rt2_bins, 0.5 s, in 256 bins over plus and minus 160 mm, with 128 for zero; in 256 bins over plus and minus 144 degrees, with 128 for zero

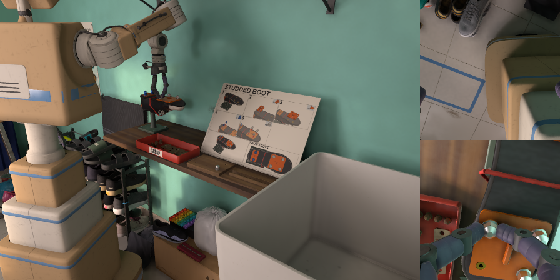R 437 -275 941, 0 0 -100, 96 -28 0, 9, tips 0 -13 145, 0 13 146. L 272 218 727, 0 0 -100, 0 -100 0, 126, tips 0 75 146, 0 -74 147. Base. Camera -911 -860 1269, 91 24 -35, 26 -97 0

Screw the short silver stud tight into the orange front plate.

0 128 128 129 128 128 168 225 128 124 129 128 133 129 128 128 128 128 128 128 0 128 128 128 128 128 128 128 128 128
